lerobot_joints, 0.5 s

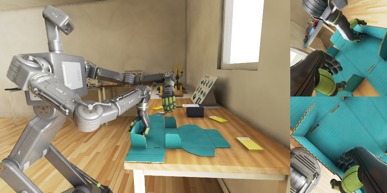R joints 55 12 -63 82 57 -105 51, 418 -27 32, -66 -11 -74, 73 9 -67, 32, tips 15 23 124, 21 70 125, 4 71 124, -12 69 122, -28 71 109. L joints 70 20 -55 46 100 -83 -90, 599 105 114, 14 -16 -98, 26 96 -12, 26, tips 15 -26 124, 21 -68 125, 4 -67 125, -12 -68 122, -27 -70 109. Torso joints 395. Base. Camera 571 -757 360, -12 98 -18, 99 11 -4
{"right_j1.pos": 55.4, "right_j2.pos": 12.1, "right_j3.pos": -62.6, "right_j4.pos": 82.4, "right_j5.pos": 56.6, "right_j6.pos": -105.4, "right_j7.pos": 50.7, "right_grip.pos": 34, "right_thumb_x.pos": 14.6, "right_thumb_y.pos": 23.0, "right_thumb_z.pos": 124.3, "right_index_x.pos": 20.9, "right_index_y.pos": 70.1, "right_index_z.pos": 125.3, "right_middle_x.pos": 3.9, "right_middle_y.pos": 70.8, "right_middle_z.pos": 124.0, "right_ring_x.pos": -12.2, "right_ring_y.pos": 68.5, "right_ring_z.pos": 121.7, "right_little_x.pos": -27.7, "right_little_y.pos": 71.0, "right_little_z.pos": 109.4, "left_j1.pos": 70.1, "left_j2.pos": 19.6, "left_j3.pos": -55.2, "left_j4.pos": 45.9, "left_j5.pos": 100.4, "left_j6.pos": -83.5, "left_j7.pos": -89.8, "left_grip.pos": 27, "left_thumb_x.pos": 15.0, "left_thumb_y.pos": -26.4, "left_thumb_z.pos": 124.5, "left_index_x.pos": 21.0, "left_index_y.pos": -67.5, "left_index_z.pos": 125.1, "left_middle_x.pos": 4.1, "left_middle_y.pos": -67.5, "left_middle_z.pos": 125.2, "left_ring_x.pos": -12.4, "left_ring_y.pos": -68.1, "left_ring_z.pos": 121.7, "left_little_x.pos": -27.3, "left_little_y.pos": -70.3, "left_little_z.pos": 109.5, "t1.pos": 395.0, "forward.pos": 0.0, "left.pos": 0.0, "turn_left.pos": 0.0}

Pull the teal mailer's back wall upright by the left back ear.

{"right_j1.pos": 55.1, "right_j2.pos": 12.0, "right_j3.pos": -62.6, "right_j4.pos": 81.5, "right_j5.pos": 57.1, "right_j6.pos": -105.4, "right_j7.pos": 50.1, "right_grip.pos": 37, "right_thumb_x.pos": 14.8, "right_thumb_y.pos": 22.2, "right_thumb_z.pos": 124.6, "right_index_x.pos": 20.9, "right_index_y.pos": 70.2, "right_index_z.pos": 125.4, "right_middle_x.pos": 3.9, "right_middle_y.pos": 76.6, "right_middle_z.pos": 125.6, "right_ring_x.pos": -12.2, "right_ring_y.pos": 68.4, "right_ring_z.pos": 121.7, "right_little_x.pos": -27.6, "right_little_y.pos": 70.8, "right_little_z.pos": 109.4, "left_j1.pos": 68.1, "left_j2.pos": 17.2, "left_j3.pos": -55.3, "left_j4.pos": 39.5, "left_j5.pos": 99.8, "left_j6.pos": -83.2, "left_j7.pos": -92.2, "left_grip.pos": 27, "left_thumb_x.pos": 15.1, "left_thumb_y.pos": -26.1, "left_thumb_z.pos": 124.5, "left_index_x.pos": 21.0, "left_index_y.pos": -67.9, "left_index_z.pos": 125.2, "left_middle_x.pos": 4.1, "left_middle_y.pos": -66.8, "left_middle_z.pos": 125.6, "left_ring_x.pos": -12.4, "left_ring_y.pos": -68.0, "left_ring_z.pos": 121.8, "left_little_x.pos": -27.2, "left_little_y.pos": -70.3, "left_little_z.pos": 109.4, "t1.pos": 394.8, "forward.pos": -0.2, "left.pos": 0.0, "turn_left.pos": 0.0}
